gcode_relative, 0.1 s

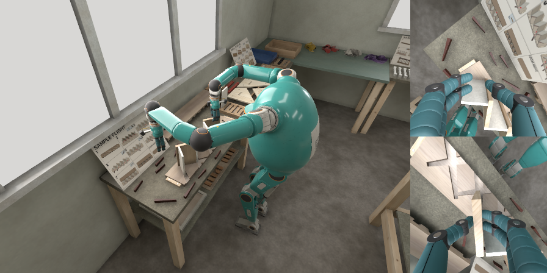R 389 32 182, -1 2 -100, -77 64 2, 9, tips 0 -14 145, 12 12 146, -12 12 146. L 466 474 252, -1 1 -100, 80 -60 -1, 22, tips 0 20 145, 12 -19 146, -12 -19 146. Base. Camera -186 1093 1064, 39 -65 -65, -86 -51 -1

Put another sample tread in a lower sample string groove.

T1 G91 G1 X2.8 Y3.9 Z0.0 A0.0 B0.0 C0.0 S0.0
T2 G91 G1 X0.0 Y0.0 Z0.0 A0.0 B0.0 C0.0 S22.5
